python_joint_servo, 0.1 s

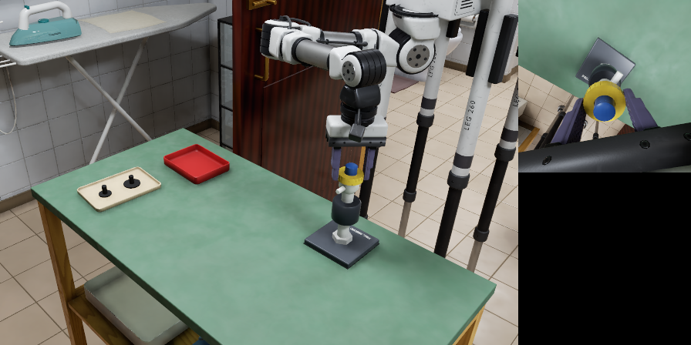R joints 28 97 -81 107 -81 97 26, 668 207 184, 0 1 -100, 81 -59 0, 52. Torso joints 629. Base. Camera 1399 798 732, -55 -66 -51, -78 63 2
arm.servo_j([0.496, 1.689, -1.407, 1.866, -1.406, 1.687, 0.451])
arm.gripper.move(0.052)
torso.move(0.629)
base.move(0.000, 0.000, 0.000)

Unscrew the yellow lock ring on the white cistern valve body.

arm.servo_j([0.493, 1.665, -1.387, 1.864, -1.421, 1.715, -0.018])
arm.gripper.move(0.042)
torso.move(0.628)
